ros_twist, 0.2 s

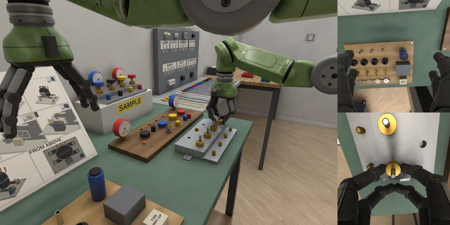R 407 -222 30, 0 0 -100, 100 -1 0, 20, tips 18 -18 147, 18 17 146, -18 7 142, -18 -5 142. L 529 323 194, 0 0 -100, 0 -100 0, 126, tips 18 74 147, 18 -74 147, -18 -74 147, -18 74 147. Base. Camera 156 473 323, 55 -76 -35, -81 -59 0

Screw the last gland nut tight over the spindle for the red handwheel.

right_twist: {linear: {x: 0.000, y: 0.000, z: 0.000}, angular: {x: 0.00, y: 0.00, z: 0.00}}
right_gripper: {position: 0.022}
right_thumb: {thumb_x: -0.001, thumb_y: -0.019, thumb_z: 0.001}
right_index: {index_x: 0.000, index_y: 0.017, index_z: -0.001}
right_middle: {middle_x: 0.000, middle_y: 0.016, middle_z: 0.002}
right_ring: {ring_x: 0.000, ring_y: -0.016, ring_z: 0.002}
left_twist: {linear: {x: 0.000, y: 0.000, z: 0.000}, angular: {x: 0.00, y: 0.00, z: 0.00}}
left_gripper: {position: 0.126}
left_thumb: {thumb_x: 0.000, thumb_y: 0.000, thumb_z: 0.000}
left_index: {index_x: 0.000, index_y: 0.000, index_z: 0.000}
left_middle: {middle_x: 0.000, middle_y: 0.000, middle_z: 0.000}
left_ring: {ring_x: 0.000, ring_y: 0.000, ring_z: 0.000}
cmd_vel: {linear: {x: 0.000, y: 0.000}, angular: {z: 0.00}}
